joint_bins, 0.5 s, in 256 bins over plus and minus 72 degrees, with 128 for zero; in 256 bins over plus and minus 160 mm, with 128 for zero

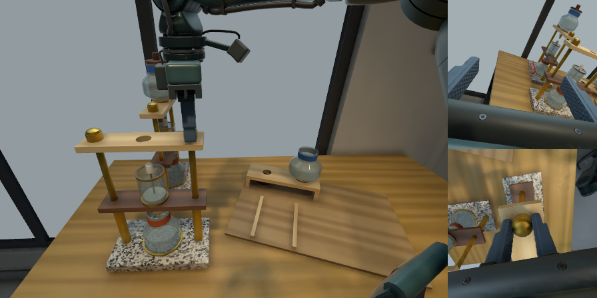R joints 146 25 -132 87 -40 87 152, 456 -159 304, 0 0 -100, -93 37 0, 26. L joints -1 34 37 142 -99 65 0, 399 275 269, 84 -54 -7, -52 -84 16, 110. Torso joints 257. Base. Head -28 29. Camera 110 -43 462, 78 -41 -48, -47 -88 0

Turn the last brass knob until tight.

128 128 128 128 128 128 128 96 128 128 128 128 128 128 128 255 128 128 128 128 128 128
